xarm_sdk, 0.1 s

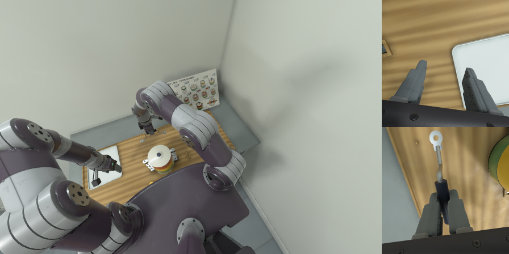R 492 7 163, 1 1 -100, -100 3 -1, 15. L 354 263 160, 0 0 -100, 42 91 0, 55. Base. Camera 6 -30 889, 47 -24 -85, -45 -89 0
right.set_servo_cartesian([492.0, 7.0, 162.9, -179.5, 0.4, -91.9])
right.set_gripper_position(135)
left.set_servo_cartesian([354.3, 263.3, 160.1, -180.0, 0.0, 154.9])
left.set_gripper_position(495)
base.move(0.0, 0.0, 0.0)

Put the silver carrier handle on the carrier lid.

right.set_servo_cartesian([442.9, 8.5, 207.1, -180.4, 0.1, -91.9])
right.set_gripper_position(69)
left.set_servo_cartesian([354.2, 263.3, 160.3, -180.0, 0.0, 154.9])
base.move(-0.1, 0.1, 0.0)
